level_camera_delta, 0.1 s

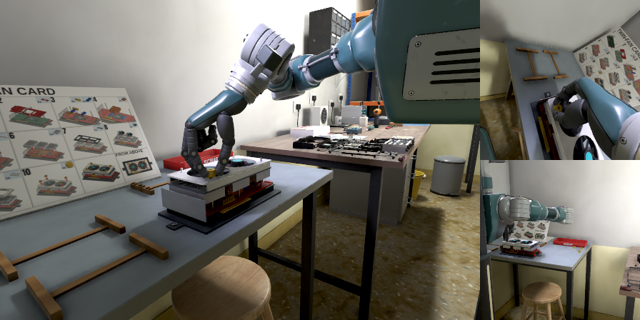R -54 112 443, -1 100 -2, -99 -1 -11, 11, tips 13 33 124, 24 57 125, 6 60 124, -10 43 56, -22 41 51. Base. Camera 213, -1 22 98, 100 3 0

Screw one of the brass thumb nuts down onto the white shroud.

R489499499500500501501t500501500i500501500m500502500r500499500l501499501 B500500500
